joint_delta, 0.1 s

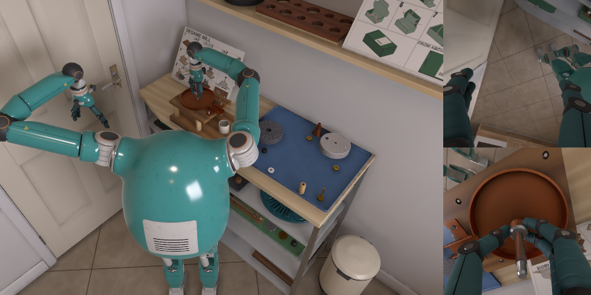R joints 106 33 -78 66 -79 92 -153, 540 -36 164, 0 0 -100, 88 47 0, 16, tips 0 -17 145, 12 17 147, -12 16 147. L joints 80 121 -50 131 -57 94 -74, 251 378 239, 0 -1 -100, -35 -94 1, 126, tips 0 75 145, 12 -74 147, -12 -74 147. Torso joints 481. Base. Camera -797 -186 1198, 69 2 -73, 2 -100 0

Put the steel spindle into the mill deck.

R493509503515497487505485t500515494i500489496m500489496
